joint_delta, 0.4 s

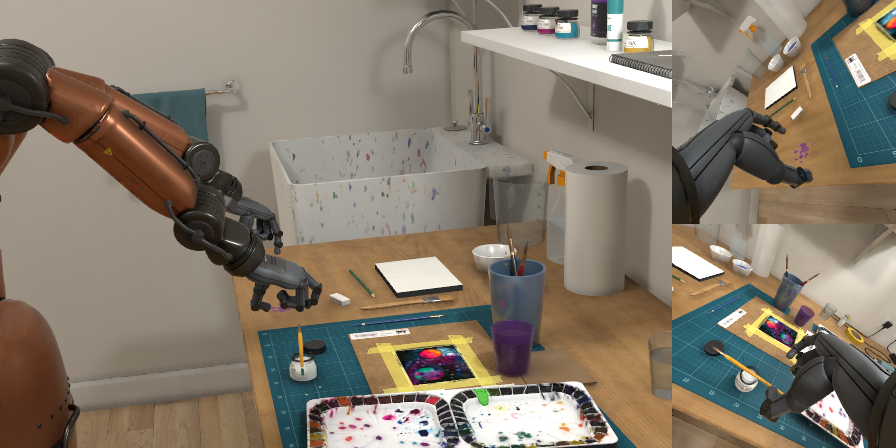R joints -6 30 -8 112 9 -1 -2, 550 -132 131, 4 34 -94, 99 -12 0, 31, tips 13 10 92, 12 70 93, 5 36 62, -8 34 55. L joints -62 61 -72 109 43 17 4, 533 137 137, 0 0 -100, -88 -48 0, 40, tips 13 -3 105, 13 -76 105, 6 -37 62, -8 -34 55. Torso joints 18. Camera 435 -1484 656, 14 95 -28, 99 -16 -6

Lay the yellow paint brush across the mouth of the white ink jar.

R631388586580467530462501t500499500i500501500m500500500r500500500 L501500500500500500500501t500500500i500500500m500500499r500500500
